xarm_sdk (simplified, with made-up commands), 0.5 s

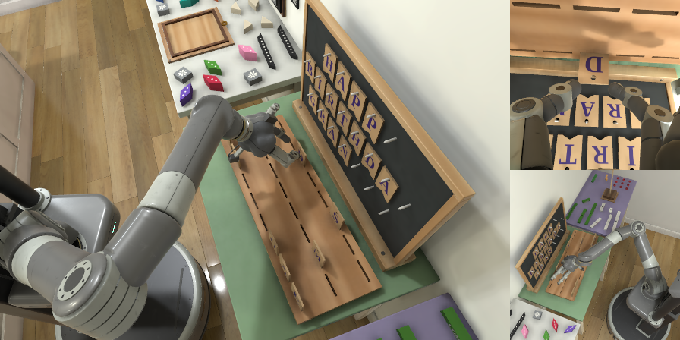R 659 284 111, 62 24 -75, -36 93 0, 38, tips 0 -32 176, 30 124 157, 0 29 178, -30 125 157. Base. Camera 630 -249 851, -7 53 -85, 100 0 -8
arm.set_servo_cartesian([659.5, 284.0, 110.7, -179.8, 41.3, -158.7])
arm.set_gripper_position(210)
arm.move_thumb(0.0, -31.6, 175.8)
arm.move_index(30.3, 124.4, 157.3)
arm.move_middle(0.0, 29.2, 178.0)
arm.move_ring(-30.3, 124.7, 156.8)
base.move(0.0, 0.0, 0.0)

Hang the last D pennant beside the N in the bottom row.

arm.set_servo_cartesian([663.2, 285.4, 102.2, -180.0, 41.2, -158.7])
arm.move_index(30.3, 124.9, 157.3)
arm.move_middle(0.0, 29.4, 178.0)
arm.move_ring(-30.3, 125.0, 156.5)
base.move(-0.1, 0.0, 0.0)
